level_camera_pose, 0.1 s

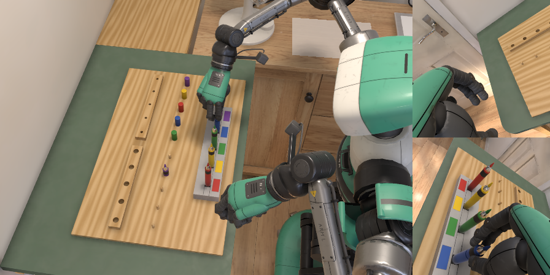R 31 1002 841, -1 100 0, -39 0 -92, 11, tips 15 33 125, 24 58 126, 6 59 125, -10 43 56, -22 42 51. L 75 841 443, 1 100 1, 100 -1 -1, 42, tips 15 -18 124, 23 -75 125, 6 -75 125, -10 -40 66, -21 -39 59. Base. Camera 1121, 0 80 60, 100 0 0
R508751460499600500461500408011t500500500i500500500m500500500r500500500l500500500 L519710361501600501600499499042t500500500i500500500m500500500r500500500l500500500 B500500500

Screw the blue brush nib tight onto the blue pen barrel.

R508751460499600501497501400015t500498500i500503500m500503500r500499500l501499500 Lt500501500
